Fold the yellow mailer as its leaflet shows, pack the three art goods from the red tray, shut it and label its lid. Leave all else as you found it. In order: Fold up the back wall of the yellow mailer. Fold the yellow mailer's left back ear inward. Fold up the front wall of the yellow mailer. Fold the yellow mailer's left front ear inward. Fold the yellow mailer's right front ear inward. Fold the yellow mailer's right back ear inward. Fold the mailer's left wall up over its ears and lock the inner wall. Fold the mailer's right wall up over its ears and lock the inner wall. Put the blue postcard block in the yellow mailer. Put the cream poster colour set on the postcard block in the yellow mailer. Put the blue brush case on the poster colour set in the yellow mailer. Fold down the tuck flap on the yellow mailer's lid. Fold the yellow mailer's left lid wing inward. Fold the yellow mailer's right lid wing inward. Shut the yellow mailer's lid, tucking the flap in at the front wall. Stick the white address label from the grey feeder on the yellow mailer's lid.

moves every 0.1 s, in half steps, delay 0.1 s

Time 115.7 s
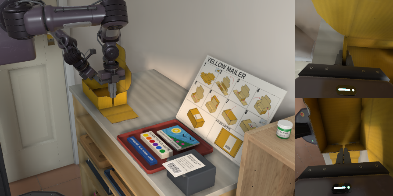C525 R461673611501600501588499548002e472565548 L442679664557576531547501412009e356592701

L503522493
L502530494
L502536494
L502536494500500500507
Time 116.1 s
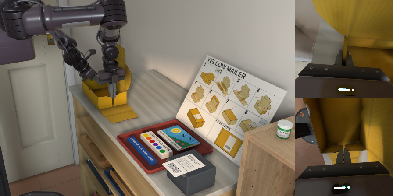C525 R461673611501600501588498547002e472565548 L442680664557576531547500412009e356593701

hold
hold
hold
hold
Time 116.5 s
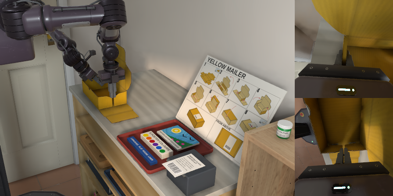C525 R461673611501600501588499547002e472565548 L442681664557576531547501412010e357593701

hold
R498514495
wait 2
R499492493 L503514493500500500504
R499470491499500502507 L503510493
